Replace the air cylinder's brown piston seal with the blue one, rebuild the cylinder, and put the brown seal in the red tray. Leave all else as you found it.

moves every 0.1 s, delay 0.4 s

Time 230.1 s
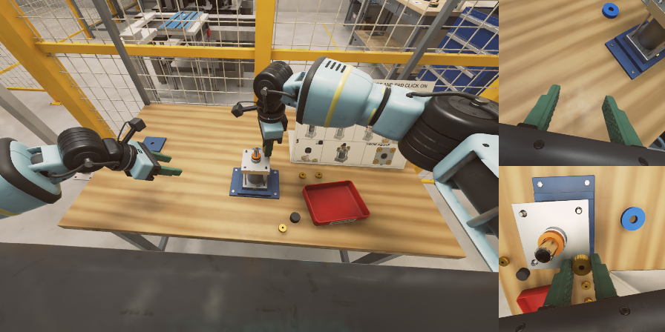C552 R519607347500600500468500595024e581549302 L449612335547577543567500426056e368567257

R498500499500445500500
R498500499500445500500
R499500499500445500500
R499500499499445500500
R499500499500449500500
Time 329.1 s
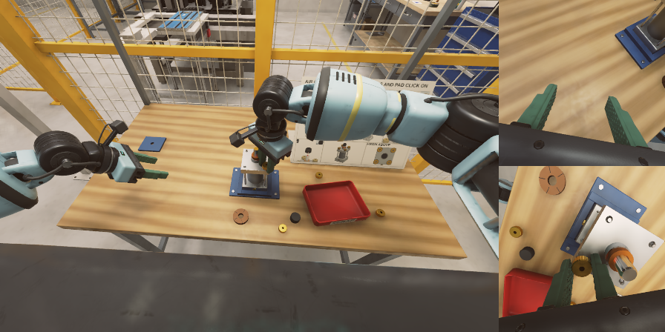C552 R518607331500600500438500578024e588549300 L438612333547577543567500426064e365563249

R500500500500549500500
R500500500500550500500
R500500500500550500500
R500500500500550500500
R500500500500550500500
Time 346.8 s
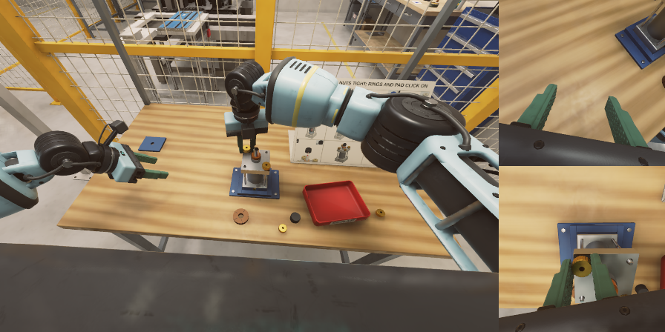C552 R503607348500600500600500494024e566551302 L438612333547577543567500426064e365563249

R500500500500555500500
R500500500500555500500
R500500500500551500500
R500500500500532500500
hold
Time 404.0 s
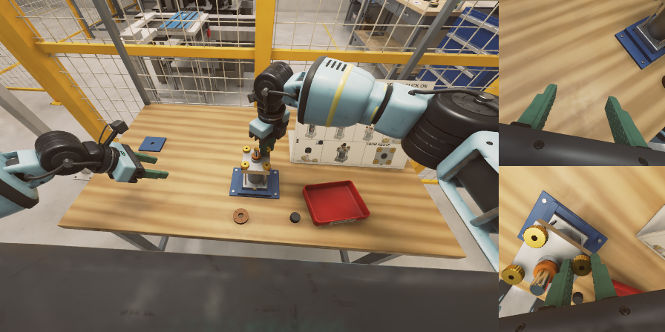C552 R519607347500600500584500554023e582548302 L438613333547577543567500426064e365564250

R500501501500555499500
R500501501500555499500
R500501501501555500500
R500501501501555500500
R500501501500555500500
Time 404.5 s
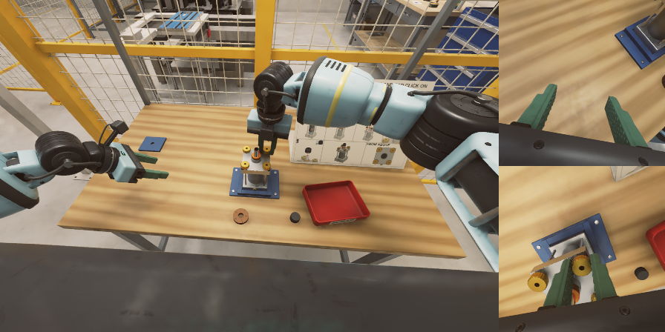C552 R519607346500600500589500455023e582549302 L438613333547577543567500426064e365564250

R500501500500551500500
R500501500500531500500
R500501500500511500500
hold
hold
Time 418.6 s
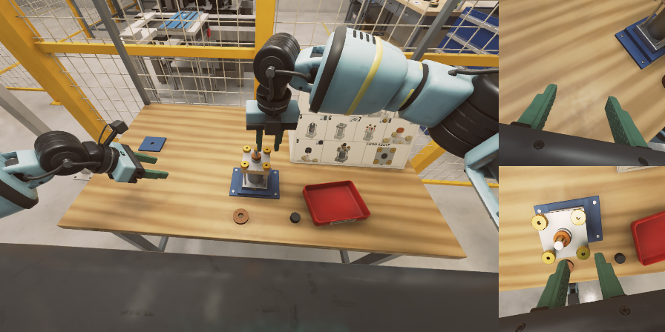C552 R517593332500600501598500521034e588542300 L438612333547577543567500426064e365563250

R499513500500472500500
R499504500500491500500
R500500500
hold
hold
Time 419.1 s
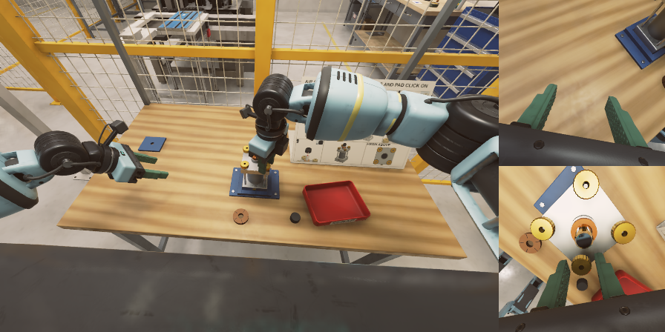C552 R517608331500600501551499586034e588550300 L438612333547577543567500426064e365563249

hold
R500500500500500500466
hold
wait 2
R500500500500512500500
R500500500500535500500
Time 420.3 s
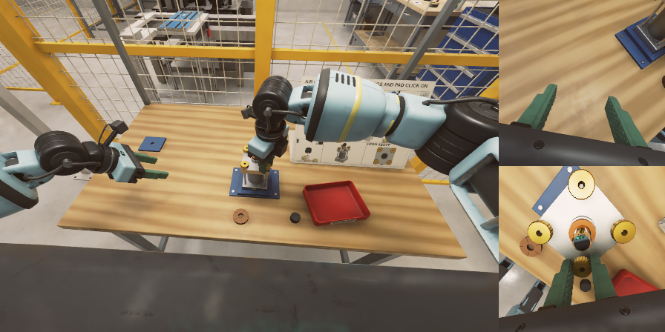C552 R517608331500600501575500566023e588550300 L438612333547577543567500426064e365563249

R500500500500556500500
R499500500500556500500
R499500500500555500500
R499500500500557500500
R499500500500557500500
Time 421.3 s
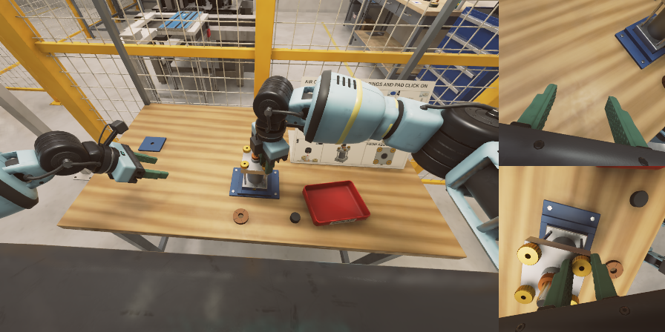C552 R517608331500600500522500402024e588553300 L438612333547577543567500426064e365563249

R500500501500501500507
hold
hold
hold
hold
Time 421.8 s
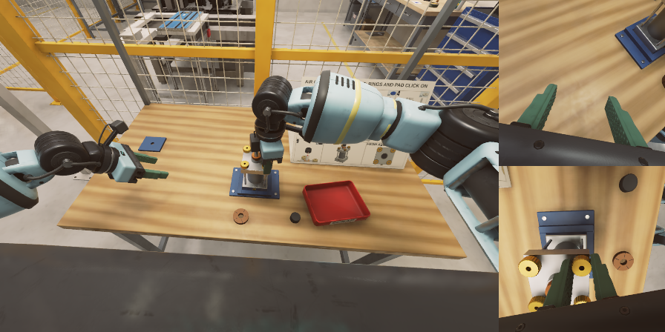C552 R517608331500600500511500401033e588553300 L438612333547577543567500426064e365563249

hold
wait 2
R500488500500483500500
R500475500500466500500
R500467500500458500500
R502468498500454500517
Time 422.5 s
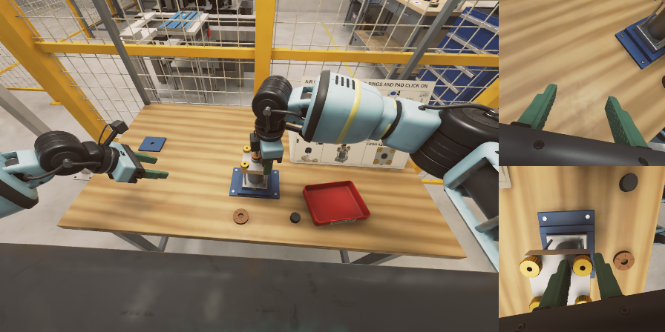C552 R517608331500600500511500401031e588553300 L438612333547577543567500426064e365563249

R508478492500451500500
R514493485499449500500e518494495
R519513481499448500500e524504493
R521528479500446500500
R520536478500446500500
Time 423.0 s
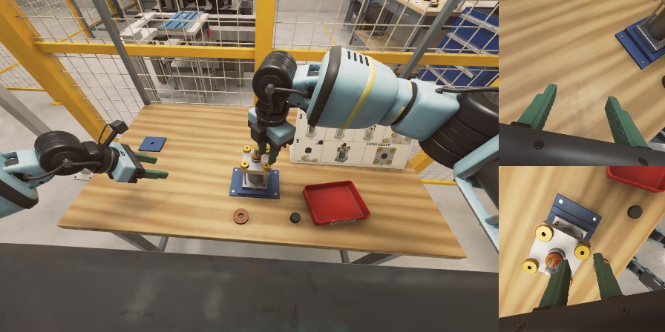C552 R518594330500600501572500431039e590545300 L438612333547577543567500426064e365563249

R519536479499446500500
R519537479499447500500
R519537480500448501500
R519537480500450501500e520512487
R518535481500453500500e517509488
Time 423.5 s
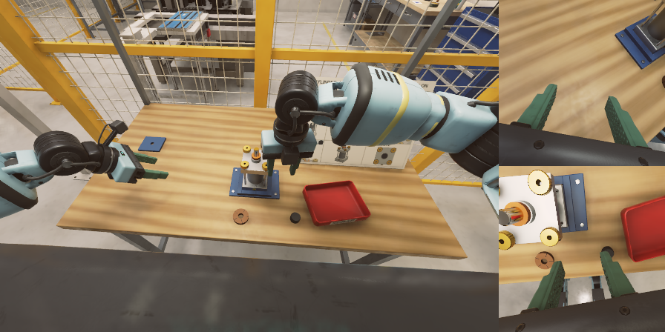C552 R528605319500600501597499525048e603551295 L438612333547577543567500426064e365563249

R515529484500456500500e513508490
R511522488499462500500e509506493
R506511494500477500500
hold
hold
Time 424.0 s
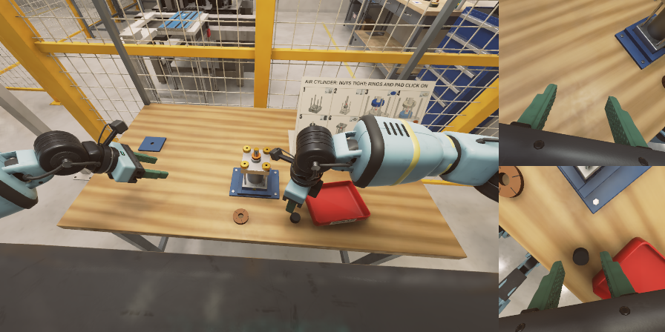C552 R539625309500600501535499594048e613559288 L438612333547577543567500426064e365563249

hold
hold
R500512500
R500524500
R500525499
R500519500
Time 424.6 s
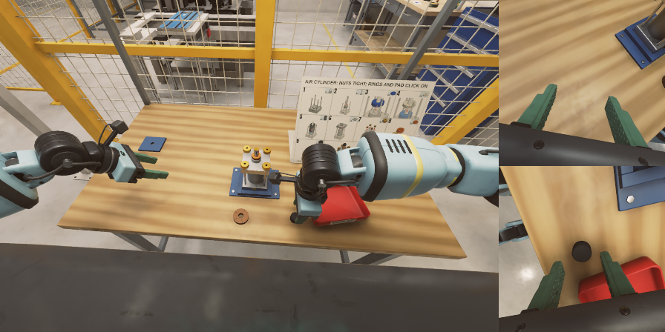C552 R541629306500600501508499600048e614559287 L438612333547577543567500426064e365563249

R500511500
hold
hold
hold
R500500500500500500460
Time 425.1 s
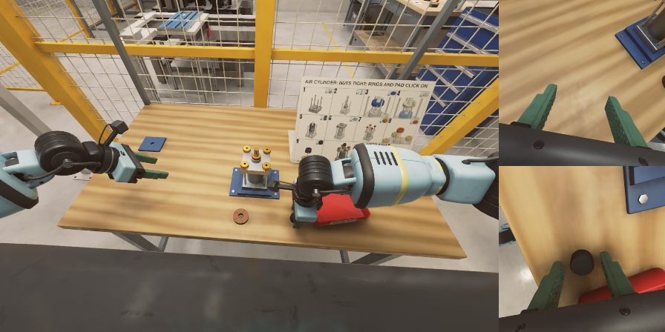C552 R541640306500600501508499600048e613565287 L438612333547577543567500426064e365563249

R500500500500500500460
R500500500500500500461
hold
hold
hold
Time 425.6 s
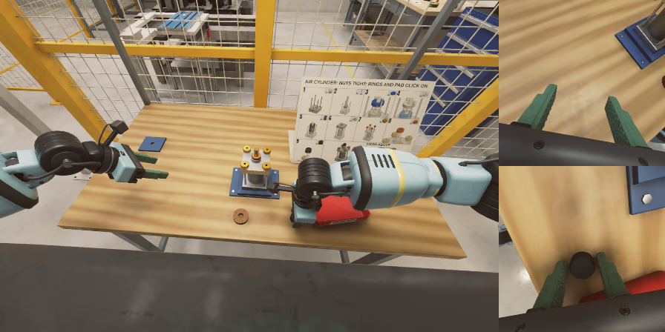C552 R541640306500600501508499600029e613565287 L438612333547577543567500426064e365563249

R500488500
R499474501
R496463505
R491457511e494476509
R484456517e486474513
R479458523
R476460526
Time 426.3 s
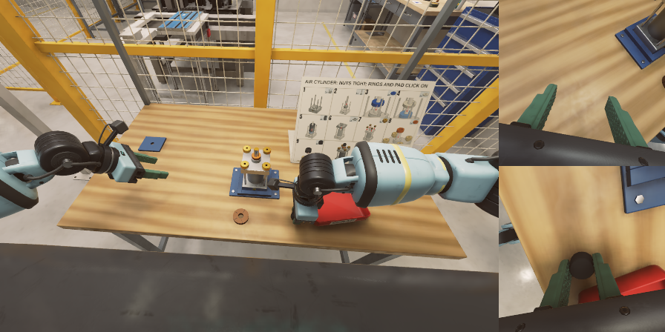C552 R541632307500600501508499600029e614560288 L438612333547577543567500426064e365563249

R475461527
R474462529
R474463530
R473465530
R472470530
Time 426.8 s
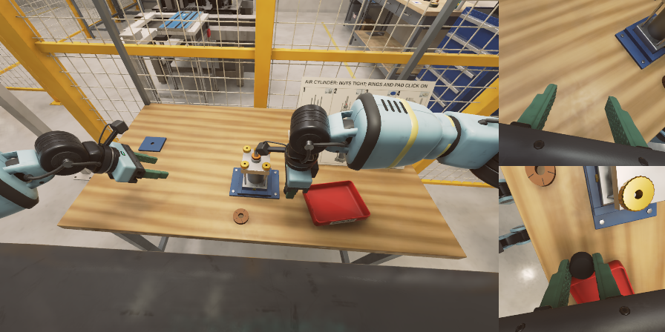C552 R530609318500600501508500600029e602548295 L438613333547577543567500426064e365563249

R473485529
R478501525
R487510515
R496511505
R501507500
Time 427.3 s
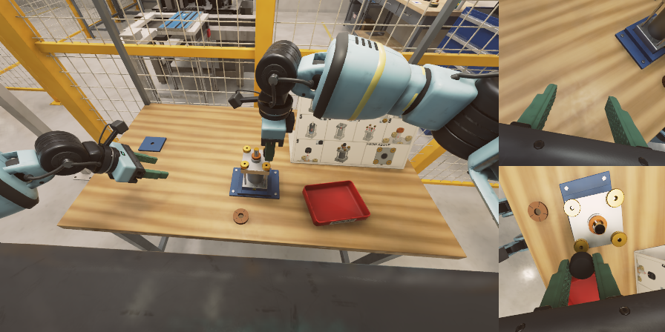C552 R515590334500600500508500600029e583540301 L438612333547577543567500426064e365563250

hold
hold
hold
R499503500
R499506500
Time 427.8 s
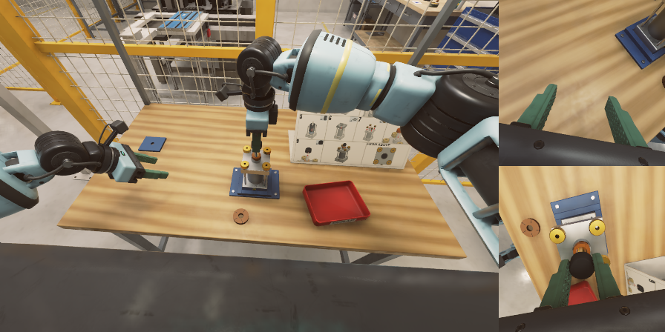C552 R511594339500600501508499600029e578542302 L438612333547577543567500426064e365563249

R500509499
R500508500
R500505500
R500502500
hold
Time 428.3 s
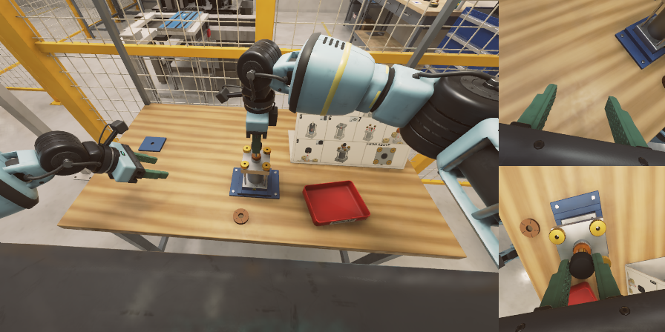C552 R510596339500600500508500600029e578543302 L438612333547577543567500426064e365563249

hold
R500505500
R500509500
R500507500
hold
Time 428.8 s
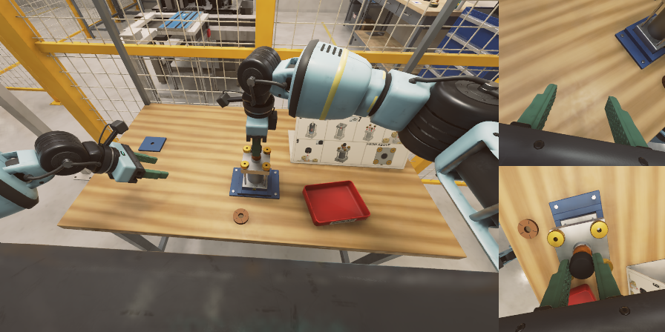C552 R510598339500600501508499600029e578544302 L438612333547577543567500426064e365563249

hold
hold
R500507500
R500509500
R500512500
R500513500
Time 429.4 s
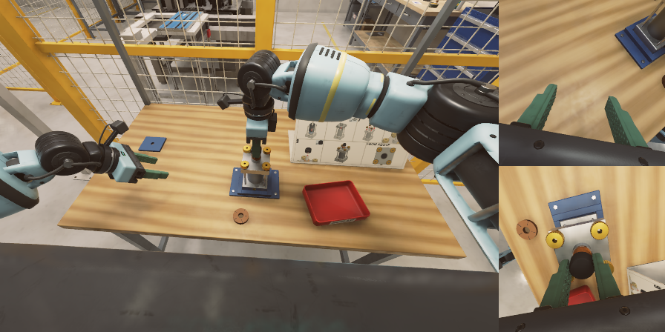C552 R510599339500600501508499600029e578545302 L438613333547577543567500426064e365563250

R500513500
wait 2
R500507500
R500501500
R500493500
R500485500
R500480500
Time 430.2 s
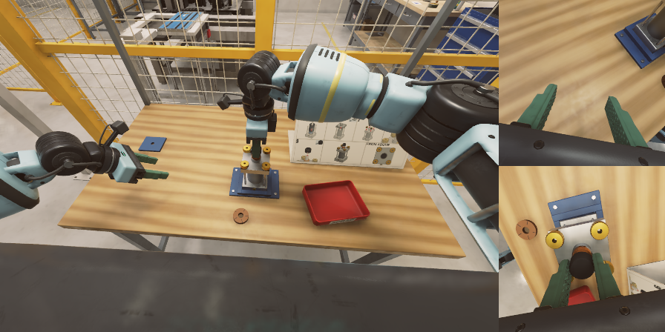C552 R510599340500600501508499600029e578545303 L438613333547577543567500426064e365564250

R500483500
R499490500
R499496500
R500499500
hold
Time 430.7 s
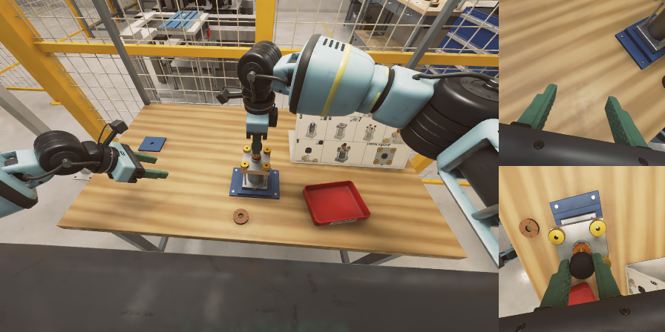C552 R511594339500600501508499600029e578541302 L438612333547577543567500426064e365563249

hold
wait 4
R500508499
R500516499
R501518500
R500515500500500500515
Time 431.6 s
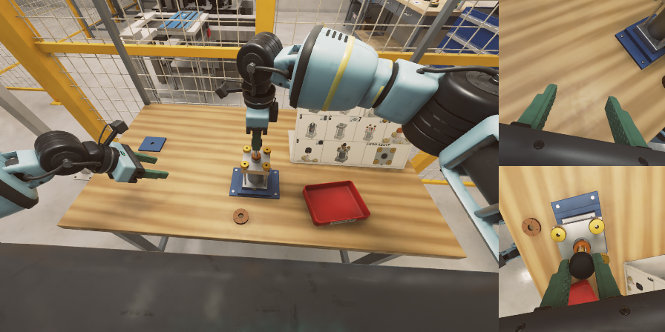C552 R510592339500600501508499600029e578541302 L438612333547577543567500426064e365563249

R500509500
hold
hold
hold
hold
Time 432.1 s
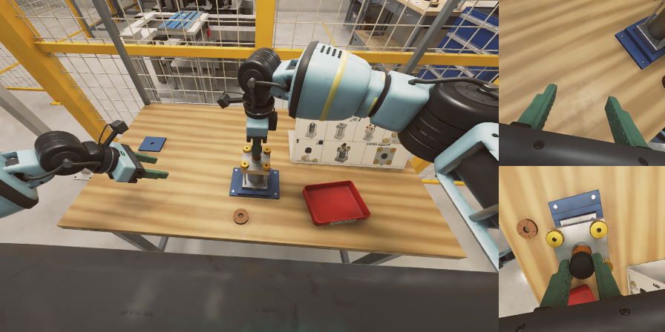C552 R511600339500600501508499600039e578545302 L438612333547577543567500426064e365563249

R500487500
R499473498500500500520
R495469487
R491476474
R487494464
R485514459e500503500
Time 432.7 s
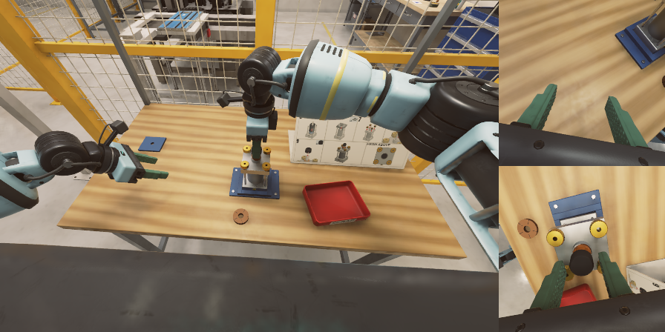C552 R510594339500600501508499600052e578542302 L438612333547577543567500426064e365563249

R487530461
R489538467
R490544473
R492547478
R494549482
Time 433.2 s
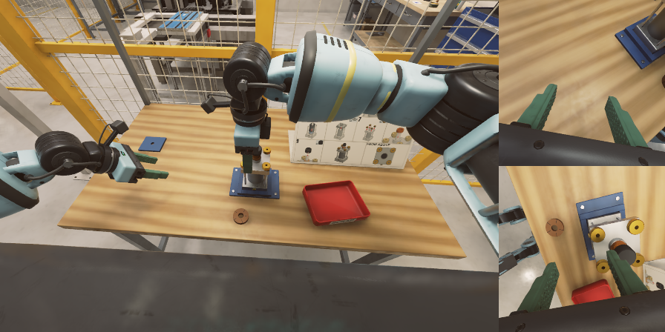C552 R504595321500600501508499600064e579541302 L438613333547577543567500426064e365563250

R495548486
R496541490
R498532494
R499517497
R500505499
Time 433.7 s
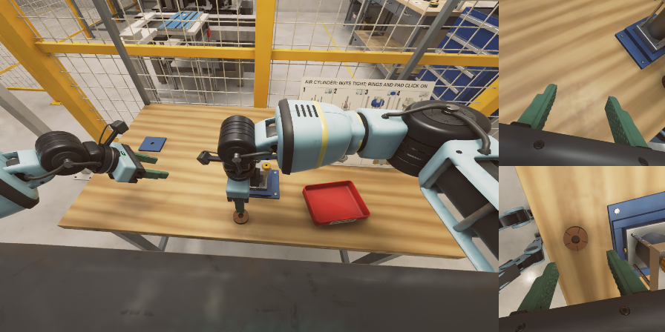C552 R500621309500600501508499600064e576556302 L438613333547577543567500426064e365563250

hold
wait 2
R500500500
R500507500
R499518501
R499524501
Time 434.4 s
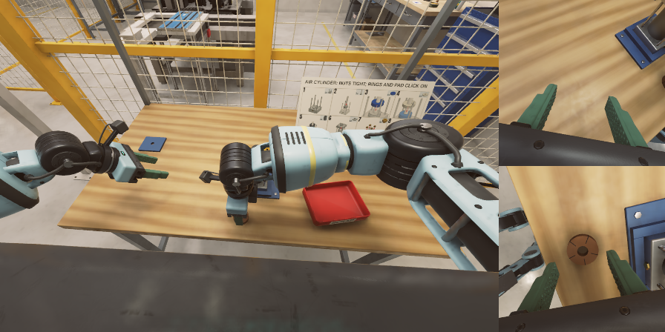C552 R499630307500600501508499600064e575561301 L438613333547577543567500426064e365563250

R500523501
R500515500
R500506500
hold
hold
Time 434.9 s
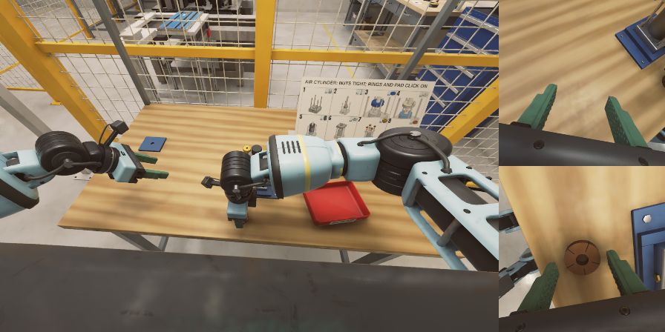C552 R499639307500600501508499600064e574566300 L438613333547577543567500426064e365563250

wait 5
R500500500500500500497
hold
R500500500500500500497
hold
R500500500500500500497
hold
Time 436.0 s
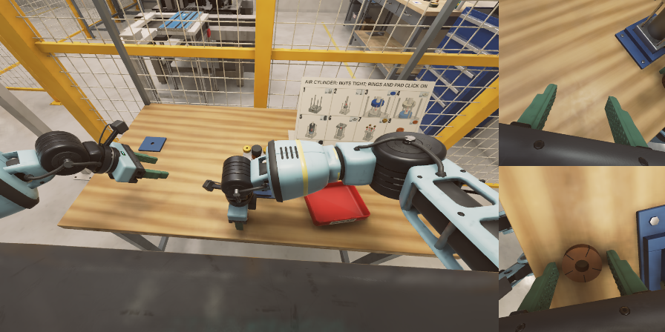C552 R499640308500600501508499600061e574566300 L438613333547577543567500426064e365563250

R500500500500500500497
hold
R500500500500500500497
hold
R500500500500500500497
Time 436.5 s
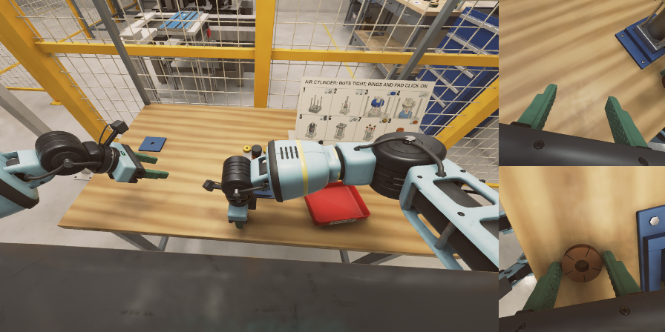C552 R499640308500600501508499600052e574566300 L438613333547577543567500426064e365563250

hold
R500500500500500500497
hold
hold
hold
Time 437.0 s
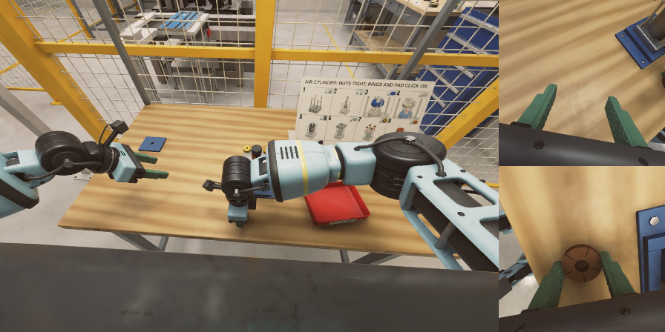C552 R499640308500600501508499600047e574566300 L438613333547577543567500426064e365563250

R500487500
R502475499
R511470494
R523470488
R535476486
R544485487e543486493
R549491490e547488489
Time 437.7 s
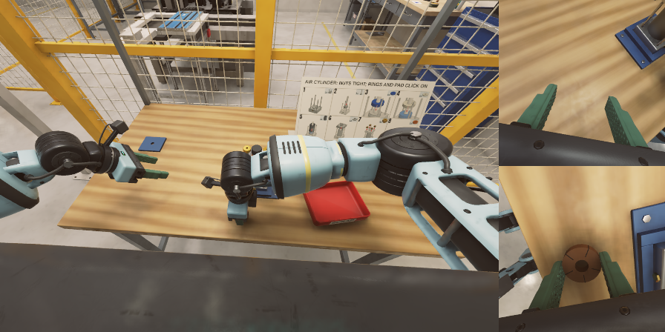C552 R500633307500600501508499600046e577562301 L438613333547577543567500426064e365563250

R550494493
R550497497
R550498501
R550499505
R550500508
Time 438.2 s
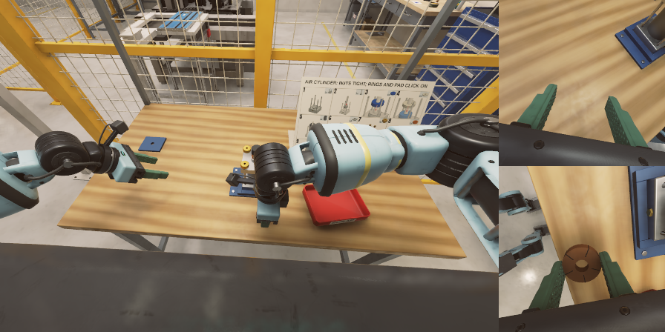C552 R522623300499600501508499600046e601555295 L438612333547577543567500426064e365563249

R549502511499500500500e536493471
R547503515e530493473
R546504519
R543506522
R534507521
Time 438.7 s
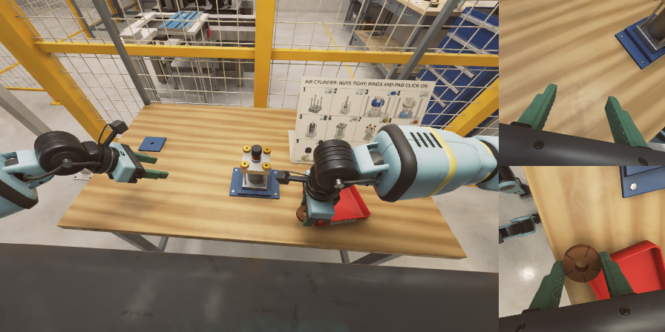C552 R550622303500600501508499600046e625551281 L438612333547577543567500426064e365563249

R523507519
R512504511
hold
R500500500
hold
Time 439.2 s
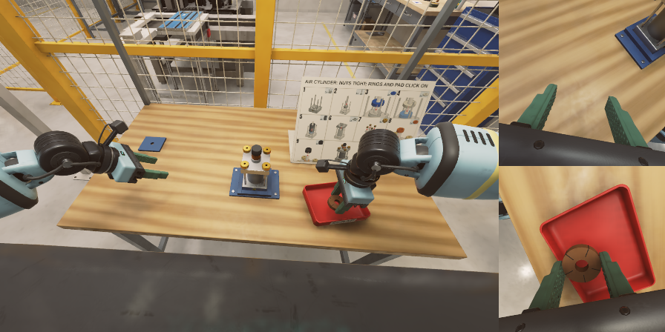C552 R572625313500600500508500600046e634551271 L438612333547577543567500426064e365563249

R500503501
R500516502
R500529502
R500531501
R500525501e495508504
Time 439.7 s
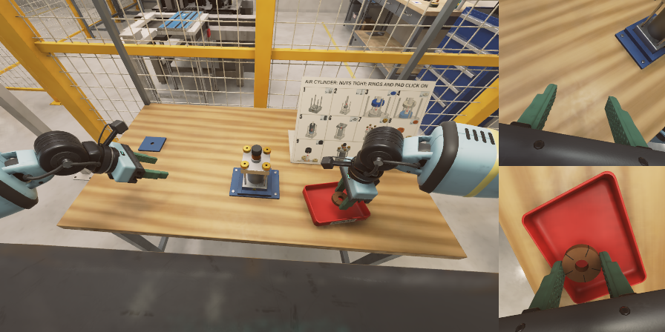C552 R574626315500600500508500600046e634551271 L438612333547577543567500426064e365563249

R500514500
R500504500
hold
hold
R500502500500500500512
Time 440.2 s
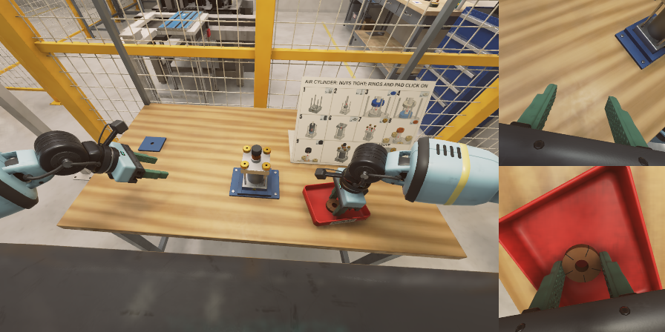C552 R574639316500600500508500600046e631557273 L438612333547577543567500426064e365563249

hold
hold
hold
hold
hold
R501490500
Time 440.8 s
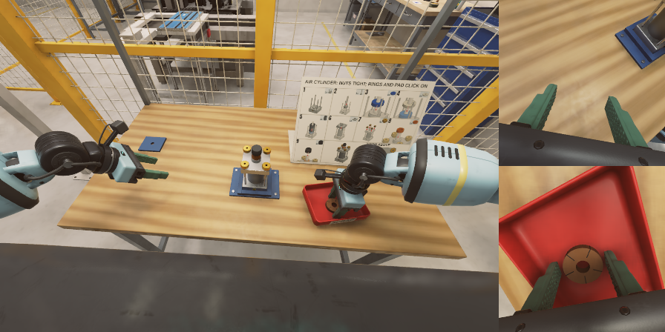C552 R574640316500600501508499600058e631557273 L438612333547577543567500426064e365563250

R501479500
R500472500
R499469498
R499463491
R499460480
R498463469
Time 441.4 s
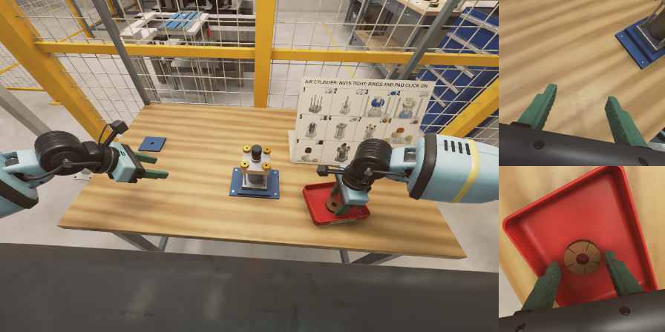C552 R574632316500600501508499600058e633554272 L438612333547577543567500426064e365563249

R498468462e512485482
R498476465
R498483474
R499491486
R500497496
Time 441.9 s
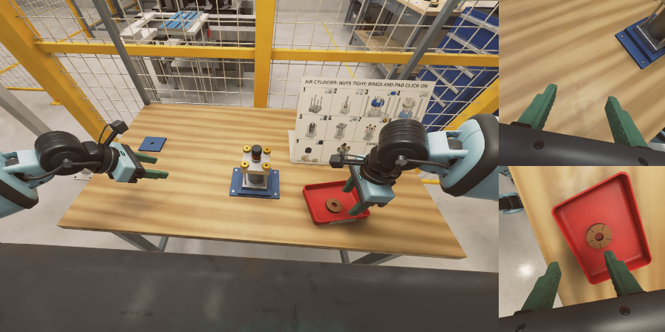C552 R573612303500600501508499600058e639545264 L438612333547577543567500426064e365563249

hold
hold
hold
hold
hold
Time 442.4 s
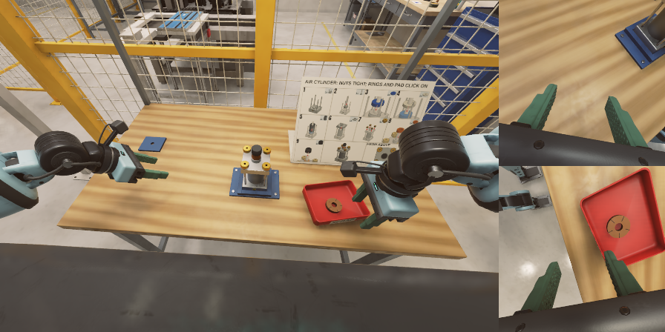C552 R573607296500600501508499600058e641544260 L438612333547577543567500426064e365563249

hold
hold
hold
hold
hold
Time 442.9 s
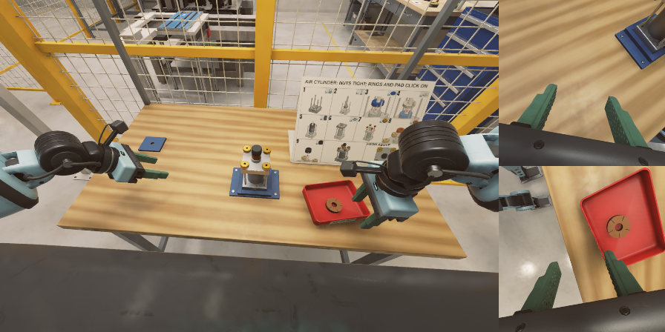C552 R573607296500600501508499600058e641544261 L438612333547577543567500426064e365563249

hold
hold
hold
hold
hold
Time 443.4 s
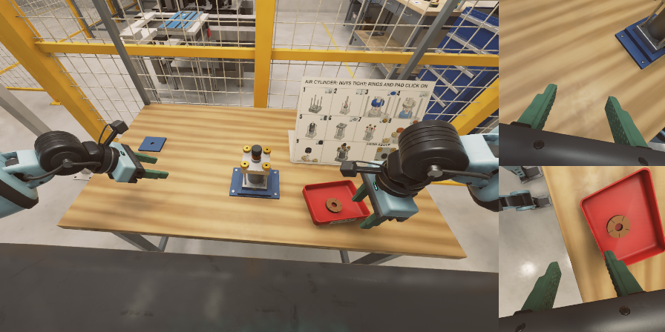C552 R573607296500600501508499600058e641544261 L438612333547577543567500426064e365563249

done
